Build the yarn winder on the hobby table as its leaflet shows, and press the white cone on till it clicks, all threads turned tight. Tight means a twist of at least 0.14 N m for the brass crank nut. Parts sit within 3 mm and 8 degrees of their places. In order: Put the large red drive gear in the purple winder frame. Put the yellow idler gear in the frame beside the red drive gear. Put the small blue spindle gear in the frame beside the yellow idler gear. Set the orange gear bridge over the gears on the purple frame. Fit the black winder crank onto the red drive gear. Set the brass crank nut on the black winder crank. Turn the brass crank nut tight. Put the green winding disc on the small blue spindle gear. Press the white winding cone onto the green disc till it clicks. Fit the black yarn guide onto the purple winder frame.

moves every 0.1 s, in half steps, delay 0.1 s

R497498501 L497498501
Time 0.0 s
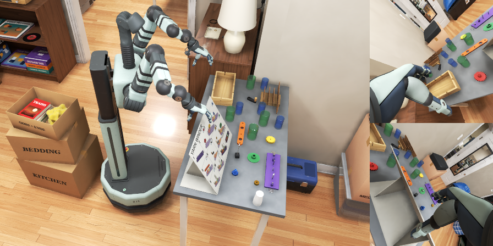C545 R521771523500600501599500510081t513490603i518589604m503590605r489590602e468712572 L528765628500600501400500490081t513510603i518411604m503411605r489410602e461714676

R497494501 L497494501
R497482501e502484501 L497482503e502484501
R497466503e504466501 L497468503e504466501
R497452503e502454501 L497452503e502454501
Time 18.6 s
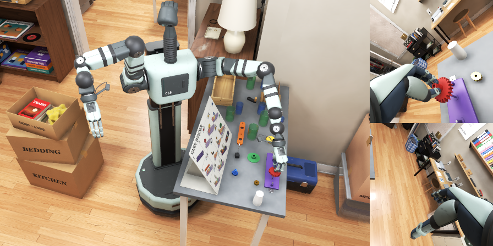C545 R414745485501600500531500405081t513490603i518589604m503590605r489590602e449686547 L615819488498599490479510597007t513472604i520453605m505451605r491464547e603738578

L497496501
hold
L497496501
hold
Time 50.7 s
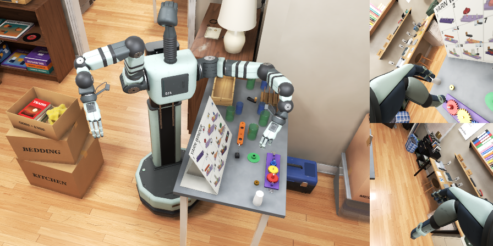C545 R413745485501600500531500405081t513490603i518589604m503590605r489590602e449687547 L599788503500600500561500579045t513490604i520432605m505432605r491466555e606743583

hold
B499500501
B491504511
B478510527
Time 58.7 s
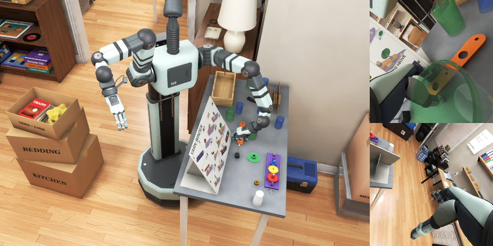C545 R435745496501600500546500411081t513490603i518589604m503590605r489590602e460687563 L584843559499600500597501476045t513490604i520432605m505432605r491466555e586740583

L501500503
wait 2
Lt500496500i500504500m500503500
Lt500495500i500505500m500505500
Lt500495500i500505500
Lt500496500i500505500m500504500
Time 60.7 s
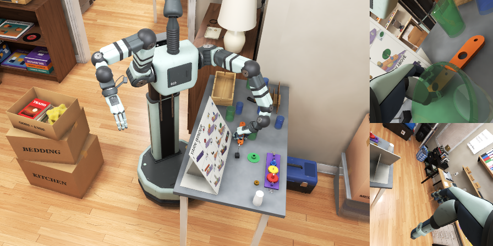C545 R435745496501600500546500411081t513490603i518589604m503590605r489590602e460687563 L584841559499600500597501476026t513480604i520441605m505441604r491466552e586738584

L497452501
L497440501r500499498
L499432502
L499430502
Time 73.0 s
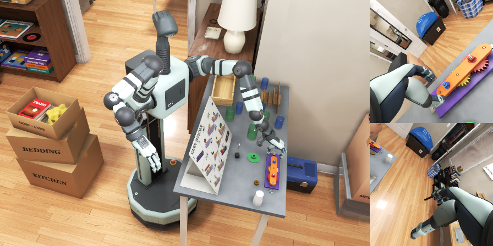C545 R470745441501600501574500433081t513490603i518589604m503590605r489590602e470687513 L620823520499600494403501524044t513489604i520432605m505432605r491466554e571722572

L491450622502474501500
L491460629502472501500
L488470630502472501500
L489476633502472501500
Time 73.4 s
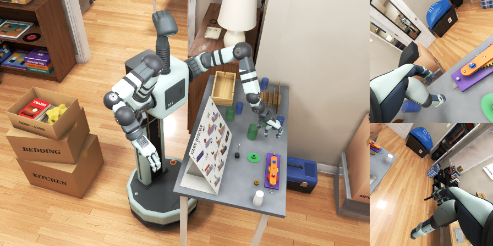C545 R470745441501600501574500433081t513490603i518589604m503590605r489590602e470687513 L618813546500600495400501505044t513489604i520432605m505433605r491466555e571709587

L489482633502474501500
L489486633504474501500
L489490633504472501500e499486578
L489494633502472501500e497490582
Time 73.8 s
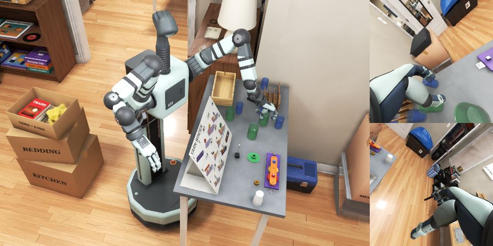C545 R470745441501600501574500433081t513490603i518589604m503590605r489590602e470687513 L616809573501600496401500486044t513489604i520432605m505433605r491466555e570704604

L489500633502472501500e494494581
L489504634502474501500
L489508634504474501500
L489512633504472501500
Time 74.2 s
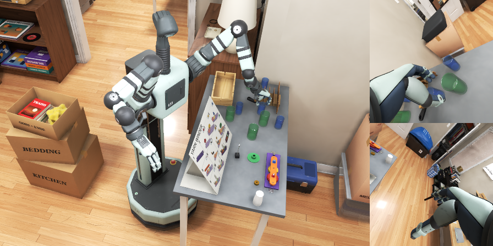C545 R470745441501600501574500433081t513490603i518589604m503590605r489590602e470687513 L615810601501600497406500466044t513489604i520432605m505433605r491466555e568703622

L490520631502472501500e492500533
L489528628502474501500e498496493
L490538624504474500500e517508470
L492550614504474500500e531530490
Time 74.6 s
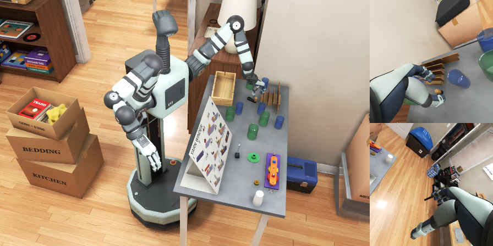C545 R470745441501600500574500433081t513490603i518589604m503590605r489590602e470687513 L613815629500600499415499448044t513489604i520432605m505433605r491466555e568704625

L491560593502478501500e538548518
L491564569500482500500
L493552542
L496534518
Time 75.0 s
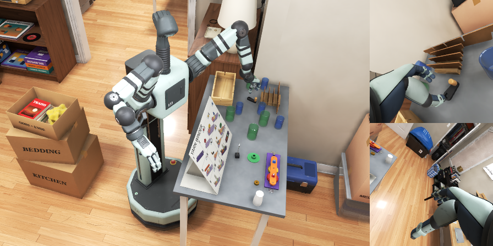C545 R470745441501600500574500433081t513490603i518589604m503590605r489590602e470687513 L612828646500600500423499436044t513489604i520432605m505433605r491466555e575714630

L497514503
hold
hold
hold
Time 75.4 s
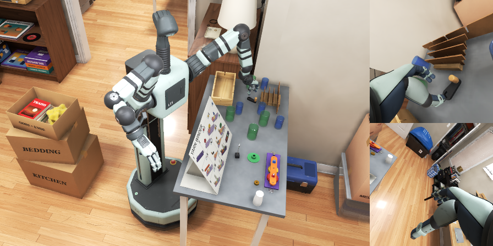C545 R470745441501600500574500433081t513490603i518589604m503590605r489590602e470687513 L612831647500600500423500436044t513489604i520432605m505433605r491466555e576716630

hold
L498500499
L497506497t500497500i500503500m500503500
L496518494t500492500i500504500r500500499
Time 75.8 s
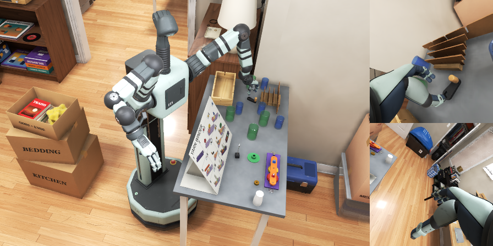C545 R470745441501600500574500433081t513490603i518589604m503590605r489590602e470687513 L612831647500600500423500436043t513489604i520433605m505433605r491466555e577716630

L495530492500498500500t500499500i500501500m500501500r501500500
L495542492t500497500i500502500m500501500r501500500
L494542493t500502500i500501500r500500501
L495534496
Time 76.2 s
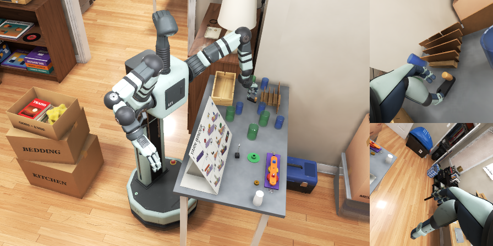C545 R470745441501600500574500433081t513490603i518589604m503590605r489590602e470687513 L611839645500600500424499435037t513485604i520435605m505435605r492466555e581724631

L498520499t500501500
L497508501
hold
hold
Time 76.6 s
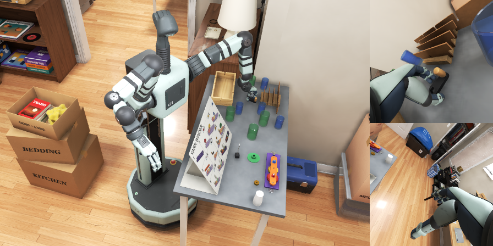C545 R470745441501600500574500433081t513490603i518589604m503590605r489590602e470687513 L611843645500600500424500435037t513486604i520436605m505435605r492466556e582726631

hold
hold
L497498497
hold
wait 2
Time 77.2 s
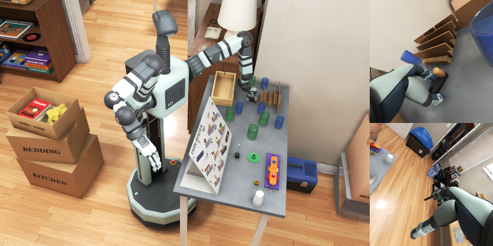C545 R470745441501600500574500433081t513490603i518589604m503590605r489590602e470687513 L611843645500600500424500435037t513486604i520436605m505435605r492466556e582726631

Lt500497500i500504500m500503500
Lt500495500i500505500m500504500
Li500505500m500504500
Lt500496500i500505500m500504500
Lt500496500i500505500m500504500
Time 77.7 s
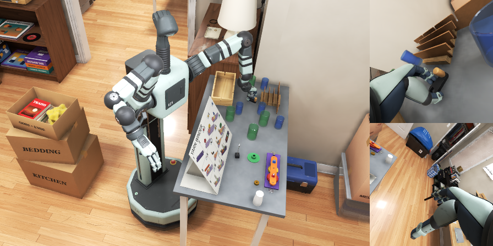C545 R470745441501600500574500433081t513490603i518589604m503590605r489590602e470687513 L611843645500600500424500435028t513481604i520442605m505440605r492466556e582726631

Li500505500m500504500
Lt500496500i500505500m500504500
Lt500501500i500501500m500504500
Lm500504500
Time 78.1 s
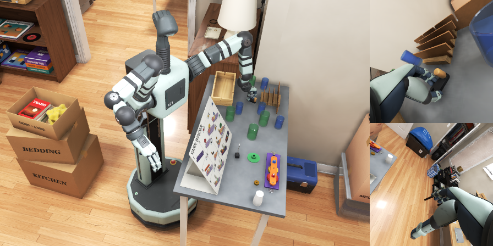C545 R470745441501600500574500433081t513490603i518589604m503590605r489590602e470687513 L611843645500600500424500435022t513479605i520445606m505445605r492466556e582726631

Lm500504500
Lm500502500
Lt501488497i500506498m500503498r500500499
Lt502477493i499511496m500507496r500500497
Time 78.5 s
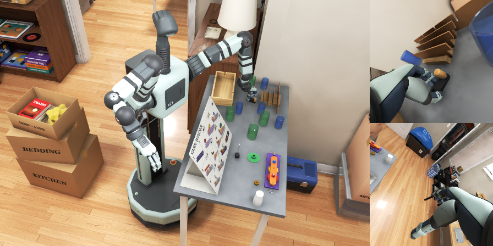C545 R470745441501600500574500433081t513490603i518589604m503590605r489590602e470687513 L611843645500600500424500435021t513480604i520446605m505447605r492466556e582726631

Lt503470489i498515495m500511494
L497490501t503473490m500512495
L496476500r500500498
L490458498500510500500t502478491i498513495m499512495r500500498
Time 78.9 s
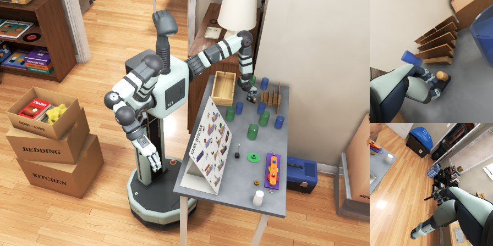C545 R470745441501600500574500433081t513490603i518589604m503590605r489590602e470687513 L611841645500600500424500435012t513474604i519451604m506449604r492466553e581724631

L482436496500526500500t503476490m498511496r500500498
L488416487500538500500
L504404472500546500500m499510496r500500498e447414470
L526406454500552500500e456426439
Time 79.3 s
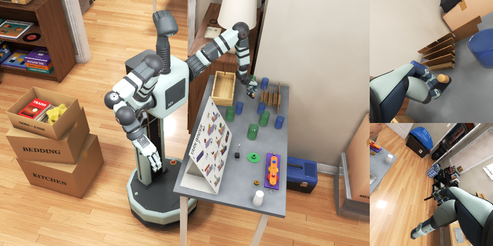C545 R470745442501600500574500433081t513490603i518589604m503590605r489590602e470687513 L610825642500600500410500456012t512475604i519452604m504450604r492466551e572708628

L548418439502554501500e470448425
L562430429502546501500t504475489r500499498e480466433
L569434429500530500500e482474444
L563442438498514499500e484482456
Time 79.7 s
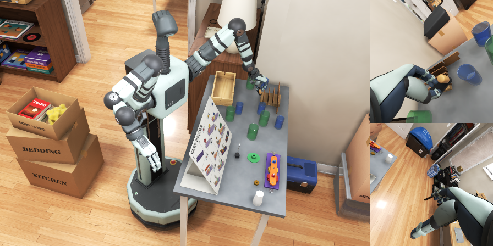C545 R470745441501600501574500433081t513490603i518589604m503590605r489590602e470687513 L622809628500600501401500487012t512475604i519452604m505450604r492465548e566699614

L552452451e489490462
L539464463r500499499
L526476476
L516488487
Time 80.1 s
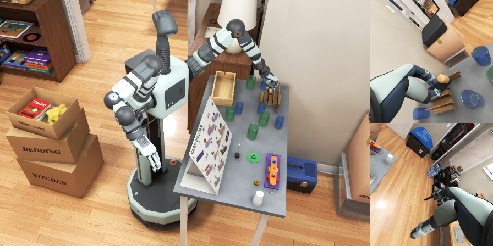C545 R470745441501600500574500433081t513490603i518589604m503590605r489590602e470687513 L631801619500600501401500488012t512475604i519452604m505450604r492464547e564698607

hold
hold
hold
hold
hold
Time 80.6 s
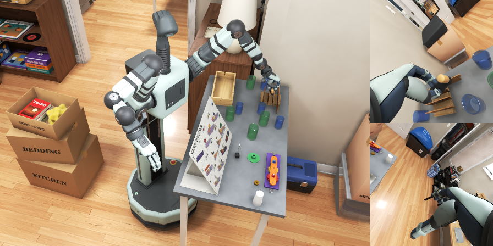C545 R470745441501600500574500433081t513490603i518589604m503590605r489590602e470687513 L632801619500600500401500488012t512475604i519452604m505450604r492464547e565698607

B500499499
B500491490
B498477475
B497462459
B495452448
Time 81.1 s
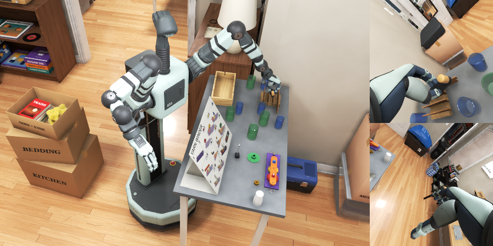C545 R461744439500600500571500430081t513490603i518589604m503590605r489590602e459687507 L631803608499600500400499493012t512475604i519452604m505449604r492464547e559698595

B495447442
B495449445
B496458455
B497471469
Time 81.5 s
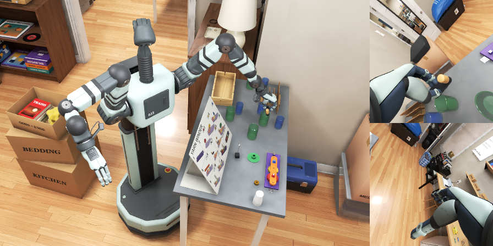C545 R417746425501600501559500419081t513490603i518589604m503590605r489590602e432687496 L613800565501600501400500509012t512475604i519452604m505449604r492464547e545698567

B500487485
B506494487
B515489474
B524478456
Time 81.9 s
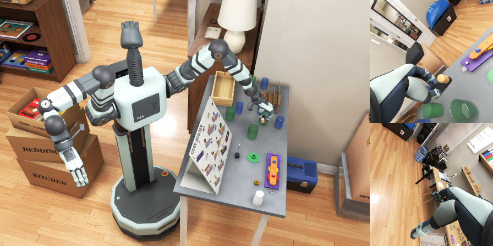C545 R407744425501600500554499416081t513490603i518589604m503590605r489590602e425687492 L610801554500600500401500515012t512475604i519452604m505449604r492464547e542698556

B530471444
B532468439
B529470443
B523477455
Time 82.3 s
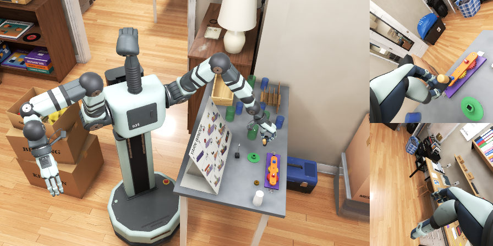C545 R380746412501600501539500408081t513490603i518589604m503590605r489590602e409687478 L602801506500600501405500531012t512475604i519452604m505450604r492464547e535698521

B514487473
hold
hold
hold
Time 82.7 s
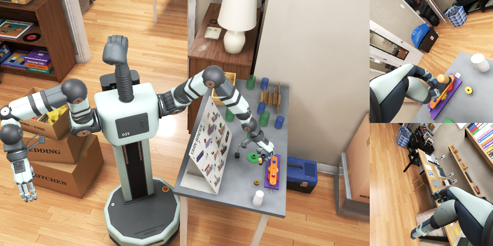C545 R370745412501600500533500406081t513490603i518589604m503590605r489590602e405687476 L597801491500600501407500537012t512475604i519452604m505449604r492464547e533698513

hold
hold
hold
hold
